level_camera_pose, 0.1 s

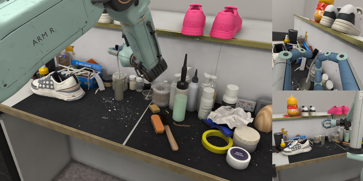R -67 325 891, -48 9 87, 86 24 45, 11, tips 0 -23 133, 6 6 133, -6 6 133. Camera 548, 0 50 87, 100 -1 0
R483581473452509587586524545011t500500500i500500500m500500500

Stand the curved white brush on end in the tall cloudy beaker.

R483586472452511587586524545000t500508496i493494494m507493494
